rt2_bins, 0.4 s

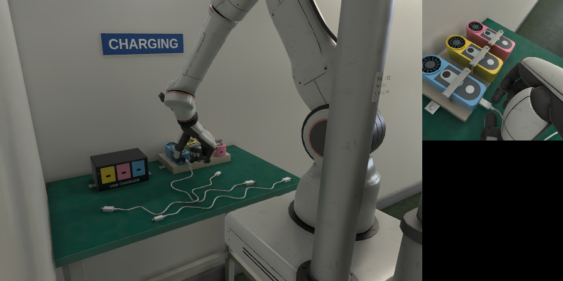R 620 64 48, 25 26 -93, 15 -96 -23, 9, tips 24 46 154, 25 89 157, 9 62 104, -14 57 94, -30 56 85. Base. Camera -278 476 460, 82 -47 -31, -50 -87 -1

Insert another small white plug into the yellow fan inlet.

0 114 121 152 127 124 99 240 128 128 128 128 127 128 128 128 129 128 128 128 128 128 128 128 128 128
